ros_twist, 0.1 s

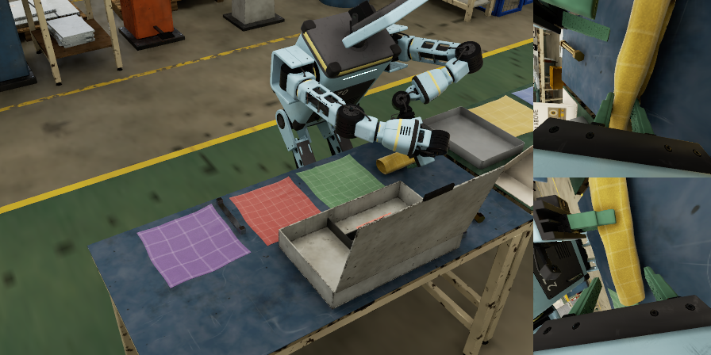R 506 -24 72, -70 9 -71, 71 0 -70, 75. L 467 76 34, 70 -10 -70, -70 2 -71, 28. Base. Camera 1695 -1349 1272, -68 41 -61, 52 85 -1

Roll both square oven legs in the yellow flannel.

right_twist: {linear: {x: 0.000, y: 0.000, z: 0.000}, angular: {x: 0.00, y: 0.00, z: 0.00}}
right_gripper: {position: 0.075}
left_twist: {linear: {x: 0.000, y: 0.000, z: 0.000}, angular: {x: 0.00, y: 0.00, z: 0.00}}
left_gripper: {position: 0.019}
cmd_vel: {linear: {x: 0.000, y: 0.000}, angular: {z: 0.00}}
